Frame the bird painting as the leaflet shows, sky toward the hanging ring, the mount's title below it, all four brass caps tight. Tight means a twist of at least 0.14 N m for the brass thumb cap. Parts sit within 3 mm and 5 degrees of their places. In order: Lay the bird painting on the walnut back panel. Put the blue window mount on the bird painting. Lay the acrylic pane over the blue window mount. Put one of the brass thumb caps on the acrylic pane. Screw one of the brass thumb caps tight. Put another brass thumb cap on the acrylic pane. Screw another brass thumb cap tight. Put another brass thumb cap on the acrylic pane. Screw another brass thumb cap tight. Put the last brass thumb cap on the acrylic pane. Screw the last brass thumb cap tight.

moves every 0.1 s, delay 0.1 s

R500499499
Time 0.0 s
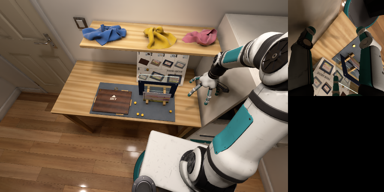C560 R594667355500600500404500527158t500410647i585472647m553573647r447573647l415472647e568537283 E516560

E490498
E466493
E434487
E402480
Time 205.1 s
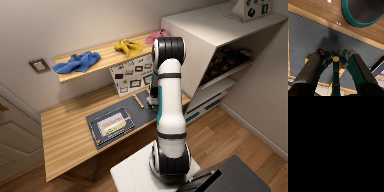C550 R516710390500600500402500481016t500485647i515495646m510512646r490513647l485495646e520557342 E468550

R457498465499446500500m492490493
R457498465500446501500
R457497466500445501500
R458497466500446500500
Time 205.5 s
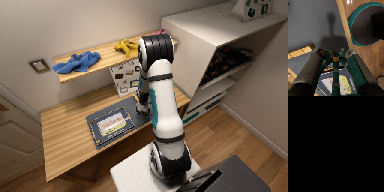C550 R496709375501600500449501414016t500485647i515495646m510512646r490513647l485495646e509553335 E468550

R460497467499448500500
R464498470499453501500
R474498479500465501500
R484499487500479501500
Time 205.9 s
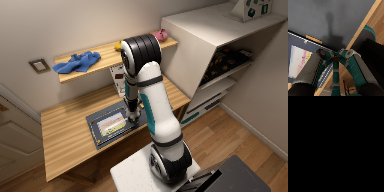C550 R481709362501600501516501401016t500485647i514495646m510512646r490513647l485495646e499551329 E468550

R493499494499491501500
hold
hold
R502499500500500501500
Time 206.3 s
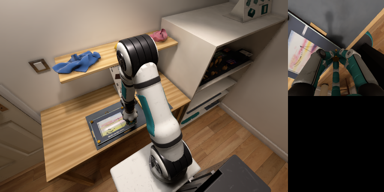C550 R479708361500600500524500403016t500485647i514495646m510512646r490513647l485495646e498551328 E468550

hold
R501505499
R501515499
R501520499
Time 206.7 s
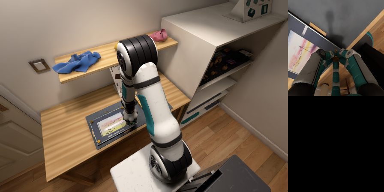C550 R479712361500600500524500403016t500485647i514495646m510512646r490513647l485495646e497554330 E468550

R501517499
R501511499
R501505500
R501502500501505500500
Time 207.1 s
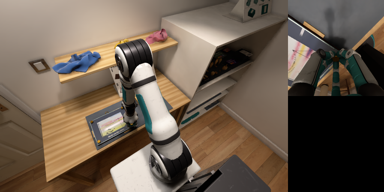C550 R479717360500600500524500403016t500485647i514495646m510512646r490513647l485495646e495558334 E468550

R501501500501514500500t500509495i490505494m492491493l510505494
R501501500500527500500
R501501500500541500500
R501501500500549500500
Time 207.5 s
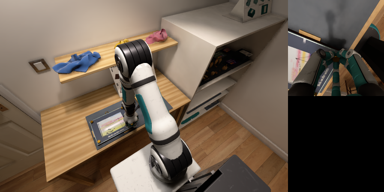C550 R479718360500600500485500401016t500485646i514495646m510513646r491514647l485496646e494558334 E468550

R501501499500551500500
R501501499500552500500
R501501499500552500500
R501501499500551500500
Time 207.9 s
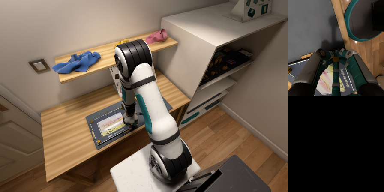C550 R479718360500600500420500440015t500485646i515495646m510513646r491514647l485496646e494558334 E468550

R501501499500551500500m490491494l510503495
R501501500500552500500
R501501500500552500500
R501501500500551500500
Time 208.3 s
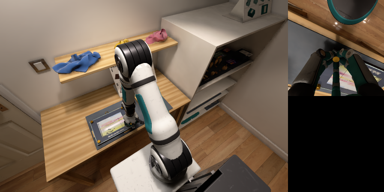C550 R479718360500600500401500514015t500485646i515495646m510513647r491514647l485496646e494558334 E468550

R501501500500551500500
R500501500500552500500
R500501500500552500500
R501501500500551500500
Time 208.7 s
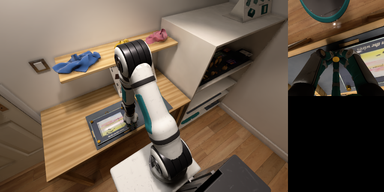C550 R479718360500600500440500580015t500485646i514495646m509512647r491513647l485495646e494558334 E468550

R501501500500551500500
R501501500500552500500
R501501500500552501500
R501501500500551501500
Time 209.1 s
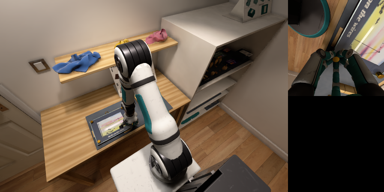C550 R479718360500600500504500600015t500485646i514495646m509513647r491513647l485495646e494558334 E468550

R501501500500551500500i490506494m491491493r508488492
R501501500500551500500
R501501500500552500500
R501501500500552500500
